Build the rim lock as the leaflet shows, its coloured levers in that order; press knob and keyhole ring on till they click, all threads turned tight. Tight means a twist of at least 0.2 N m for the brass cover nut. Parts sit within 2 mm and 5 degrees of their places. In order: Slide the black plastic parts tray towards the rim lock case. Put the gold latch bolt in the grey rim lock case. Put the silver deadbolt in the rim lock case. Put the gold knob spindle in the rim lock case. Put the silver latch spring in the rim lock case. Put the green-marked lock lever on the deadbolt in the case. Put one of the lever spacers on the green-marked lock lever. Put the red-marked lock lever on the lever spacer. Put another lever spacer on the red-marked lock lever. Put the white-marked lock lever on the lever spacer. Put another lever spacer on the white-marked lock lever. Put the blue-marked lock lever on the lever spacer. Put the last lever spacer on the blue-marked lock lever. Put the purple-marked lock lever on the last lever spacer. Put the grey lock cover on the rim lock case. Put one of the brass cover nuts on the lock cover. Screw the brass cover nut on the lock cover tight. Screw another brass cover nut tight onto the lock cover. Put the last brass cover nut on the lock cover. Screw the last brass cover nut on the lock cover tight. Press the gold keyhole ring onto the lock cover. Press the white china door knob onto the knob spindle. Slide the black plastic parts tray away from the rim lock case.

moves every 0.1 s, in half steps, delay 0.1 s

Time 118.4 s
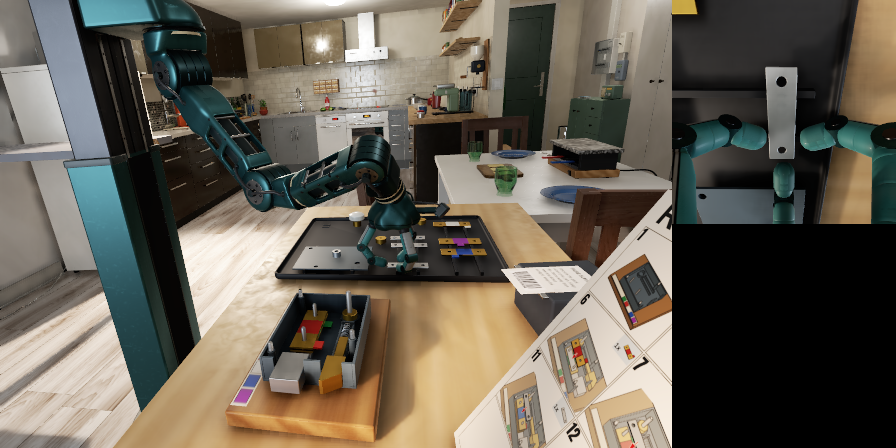C519 R524589426500600500436500423032t500475635i521512635m480512635e461548450

Rt500499501m498501501
Rt500502501i499499501m502499500
Rt500505501i497498501m504498500
hold
Rt500504500i496498500m504498500
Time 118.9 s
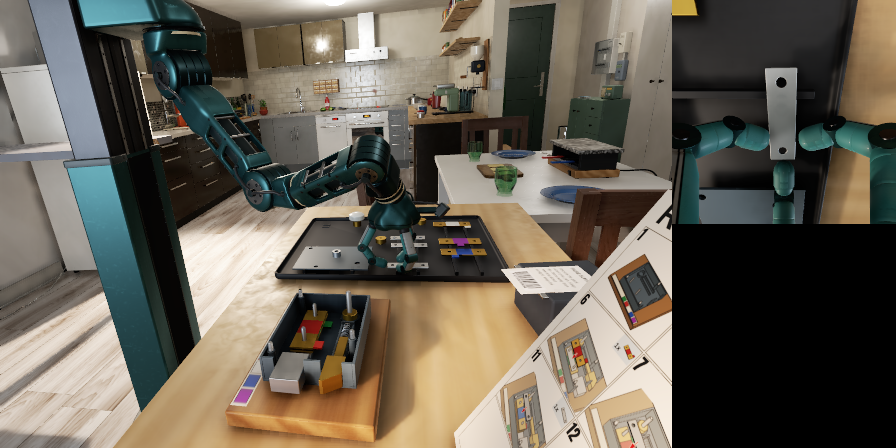C519 R524588426500600500436500423026t500479636i519511636m481511636e461548450

Rt500503500i496498500m504498500
Rt500499500i499500500m501500500
Rt500501498i496498497m504498497
Rt500504496i492495494m508496494
Rt500507495i490494493m510494493
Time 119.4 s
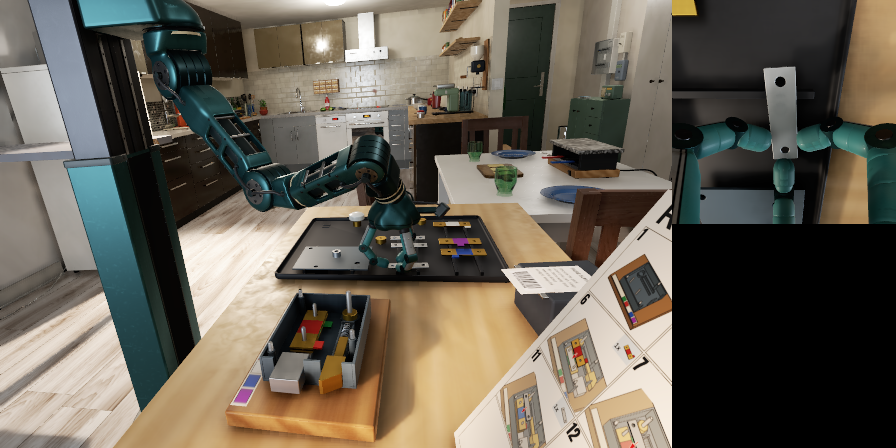C519 R524588426500600500436500423024t500479636i518510636m484509635e461548450

R499496501t500507496i490494494m508495495
R499488501
R501476501t500507497i490494494m504498498
R503468500
R500458500
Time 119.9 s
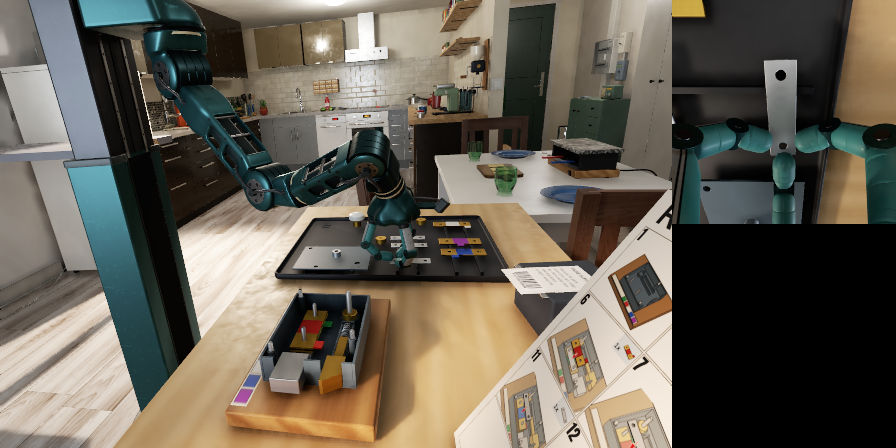C519 R524584426500600500436500423015t500480636i517510636m492504630e462547449

R500454500
R500468500
R500486500
hold
hold
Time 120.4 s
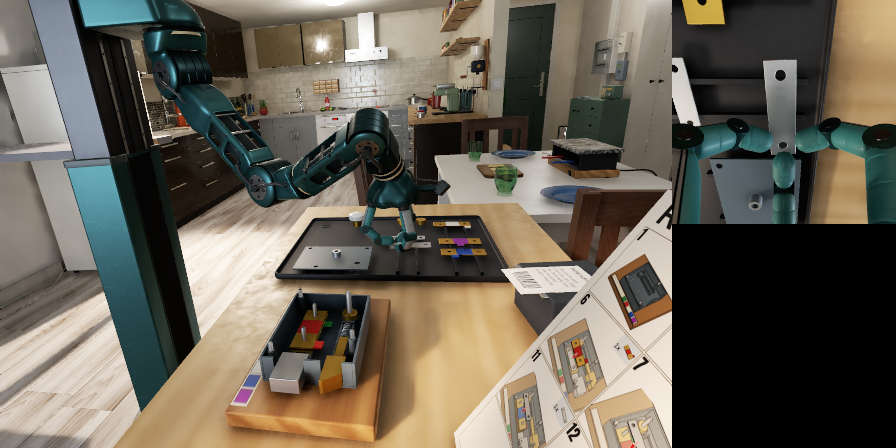C519 R524578426500600500436500423015t500480636i517510636m493504630e463546448

R491492483499516501500
R481482465497534500500
R468474447496548499500
R458470434494558500500
R451466427494562500500
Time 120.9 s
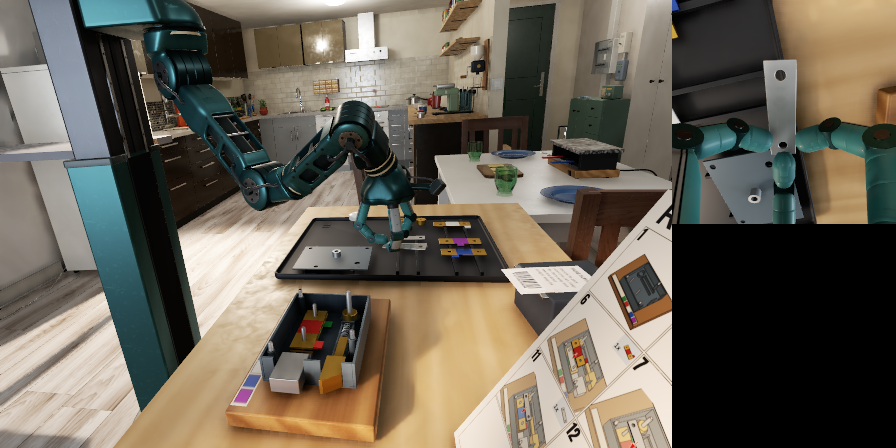C519 R517573415499600498415498448015t500480636i517510636m493504630e459547445

R449468426494564500500
R446472423494566500500
R444476423493566502500
R442484425493566502500t500506496i491495494m499501501
R444492426496566501500t500503498i495497497m495503504
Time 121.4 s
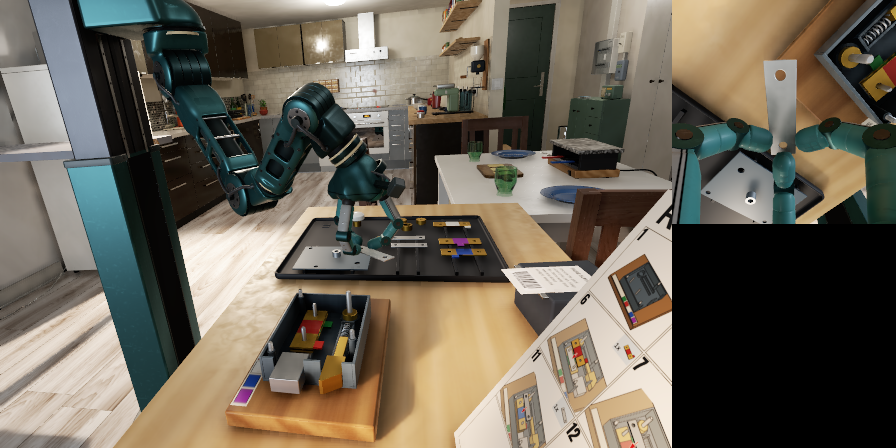C519 R503566395497600494400497506015t500480636i517510636m493504630e453548439

R445504427497564503500
R446516432497562503500
R455528443499556504500
R462536453500550503500
R471536464500540503500
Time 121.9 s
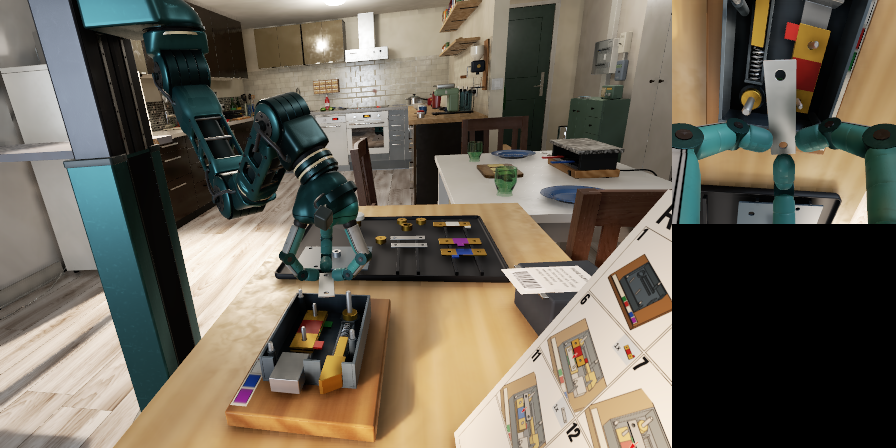C519 R490571378492600497418495557019t500480636i517510636m488507634e448548436

R478534476501530501500
R488520489501516501500
hold
hold
hold
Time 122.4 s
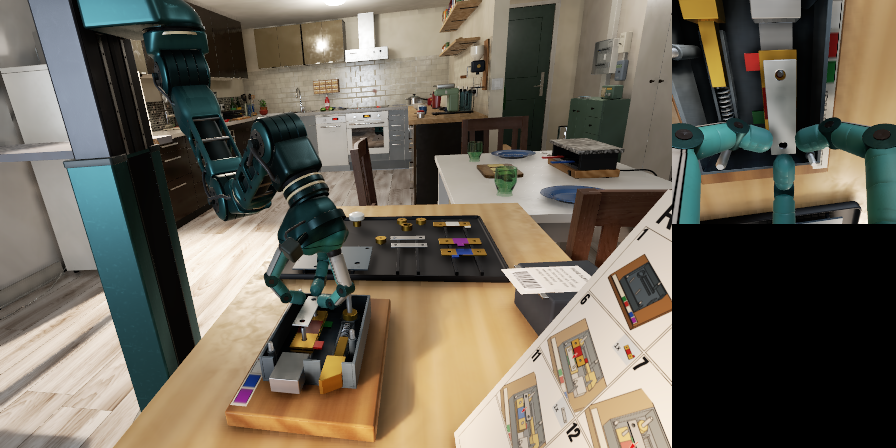C519 R487575375491600500427493568019t500480636i517510636m488507634e447548435

R500498500514498497500
R499498499527498492500
R500494497521500495500
hold
R501498501501500499500
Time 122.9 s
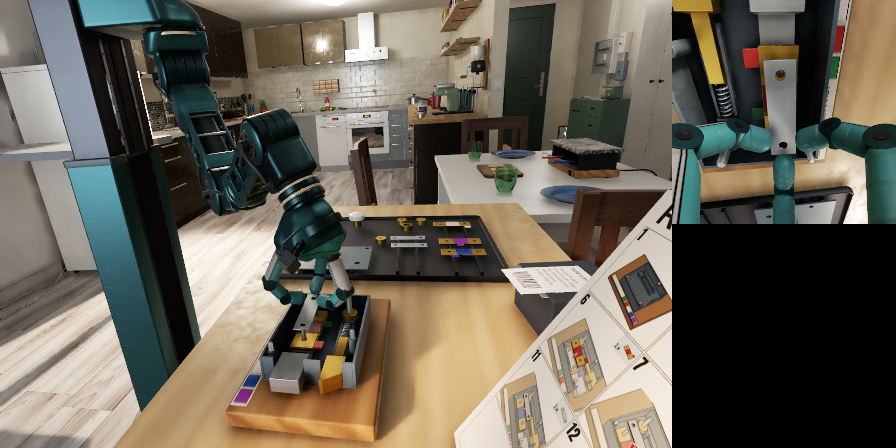C519 R487575375493599513427486567019t500480636i517510636m488507634e447544430

R500504503
R499506501t500502499i495498497
R499508499
R499510499
R500512500t500502499i497498498
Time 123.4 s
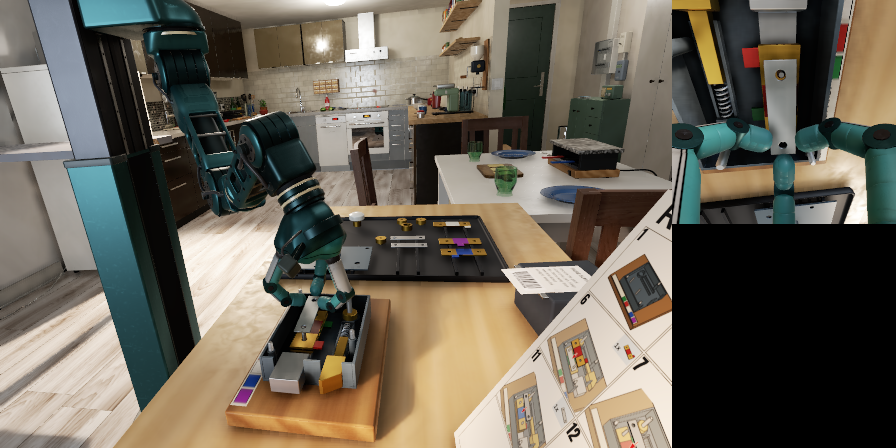C519 R486576375494599513427487567019t500480636i517510636m488507634e446544431

R501508501t500501500i499499499
Rt500499500i501500500
R500500500t500498500i501501500m499501500
Rt500497500i502501500m498501500
Rt500496500i504502500m494503501
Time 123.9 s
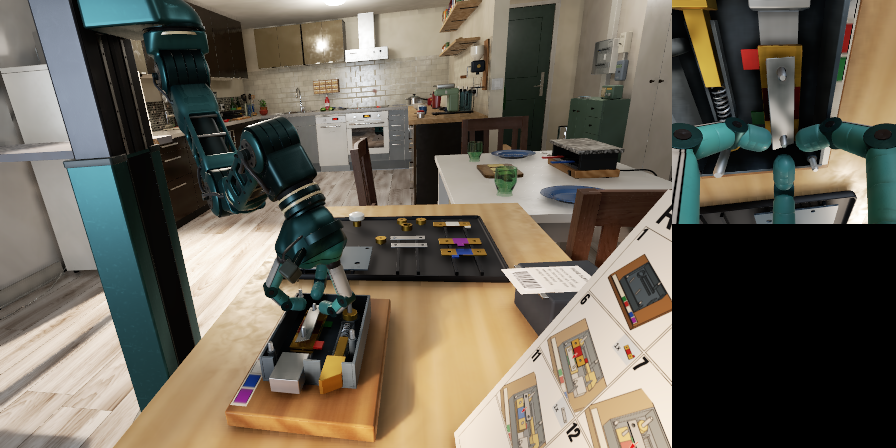C519 R487578375494599513427487567022t500478636i518510636m487507634e446545431

Rt500498500i502501500m493504501
Rm494503502
R500498500
R500486500
R500470500
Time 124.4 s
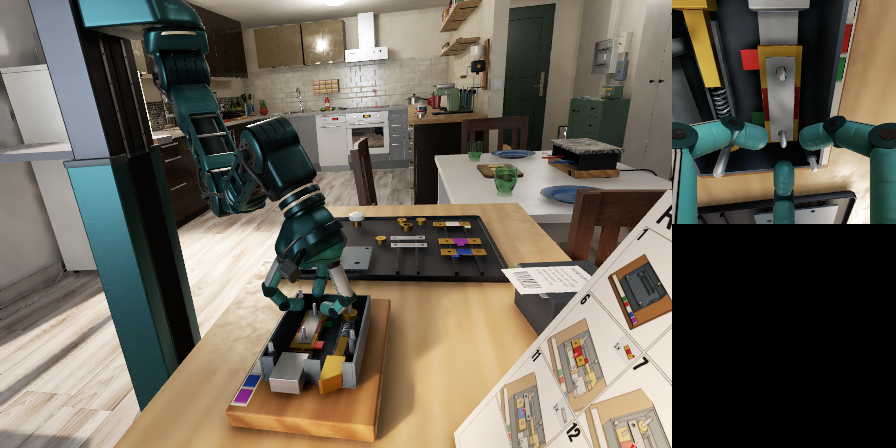C519 R487576375494599513427487567030t500476636i520512636m480511636e446544431

R500450500
R500440500
R500458500
hold
hold
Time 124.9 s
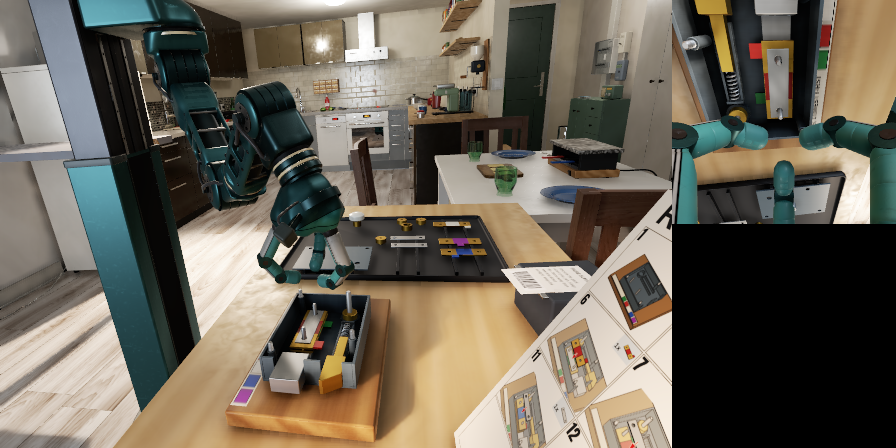C519 R487566375494599513427487567030t500476636i520512636m480511636e448541428

R500500500
R501498501500496500500t500498500i502501500m497501500
R510492504497482503500t500493500i507504500m493504500
R521486507496466504500
R534484511493448507500
R543488513492438509500
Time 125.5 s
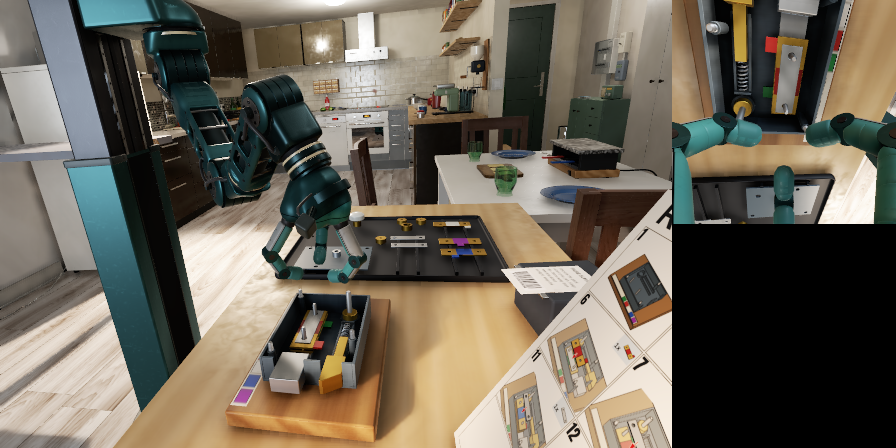C519 R490564376488599508413486548044t500469636i526515636m474515636e451538428

R550492518493432510500
R553496520493430510500
R557498522493428510500
R558502523493428510500
R560504524493430510500
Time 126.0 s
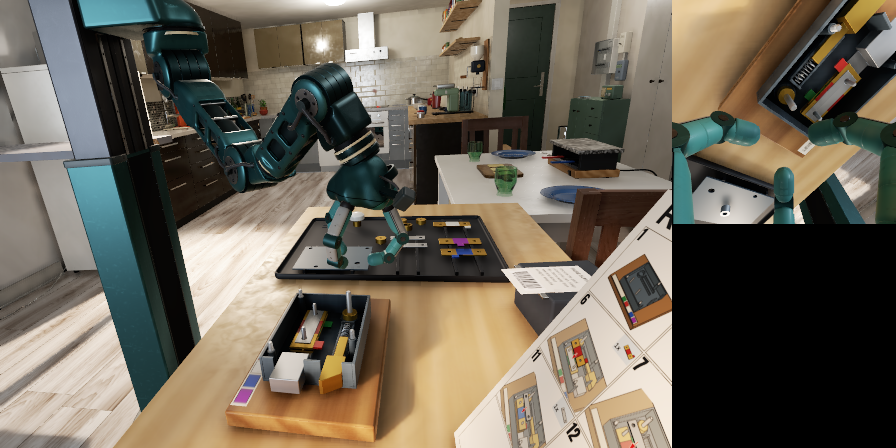C519 R505563381479597490403478487045t500469636i527516636m473515636e461531430

R560506527493430510500
R561508531493428510500
R563508533492428509500
R563508536492430509500
R561508537493430510500
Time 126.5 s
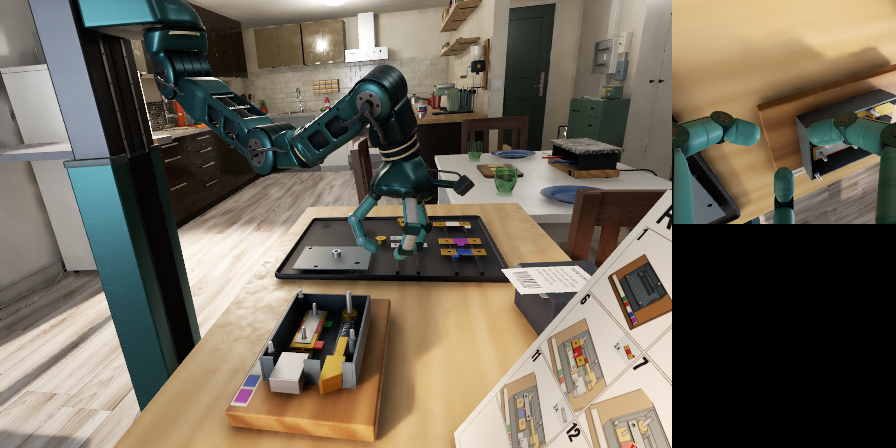C519 R521565389484594470433467433045t500469636i527516636m473515636e471525436

R562510540492430511500
R560512541490430510500
R560512544492428509500
R557510547493428510500
R553510549492430511500
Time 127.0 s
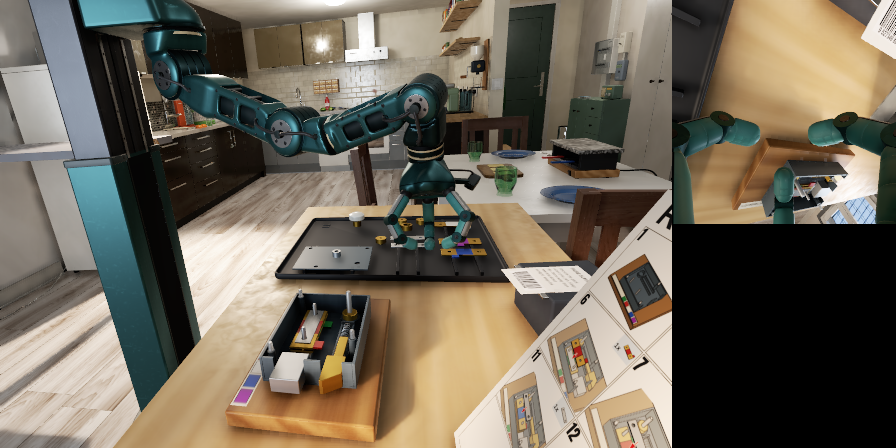C519 R538568400499590457491457410045t500469636i527516636m473515636e481518444

R552510550490430510500
R550510551492430509500
R548510554492430511500
R542508557492430511500
R539506560492428511500
